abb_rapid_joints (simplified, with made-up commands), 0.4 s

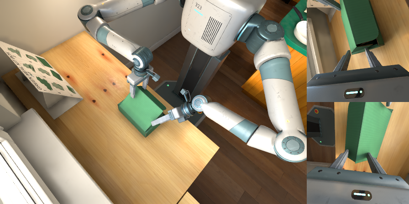R joints 74 28 -87 124 73 -95 6, 469 -76 142, 5 -1 -100, 100 -2 5, 75. L joints 79 48 -115 135 17 -53 5, 515 111 110, 51 -44 -74, -76 17 -63, 59. Torso joints 775. Base. Camera 832 271 983, -39 -26 -88, -68 73 9
T_ROB_R: MoveAbsJ [74.1,28.2,-86.6,124.0,72.9,-94.8,5.9], v10, fine, tool0;
T_ROB_R: g_MoveTo 75.1;
T_ROB_L: MoveAbsJ [79.0,48.4,-115.3,135.3,17.1,-52.8,4.6], v10, fine, tool0;
T_ROB_L: g_MoveTo 58.7;
Set_torso [774.9];
Set_base [0.0,0.0,0.0];

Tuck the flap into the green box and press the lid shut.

T_ROB_R: MoveAbsJ [72.0,27.3,-93.4,133.3,50.6,-98.6,15.5], v100, fine, tool0;
T_ROB_R: g_MoveTo 55.4;
T_ROB_L: MoveAbsJ [78.4,48.3,-115.4,134.5,16.8,-52.2,4.6], v20, fine, tool0;
T_ROB_L: g_MoveTo 59.6;
Set_base [-0.1,0.0,0.0];
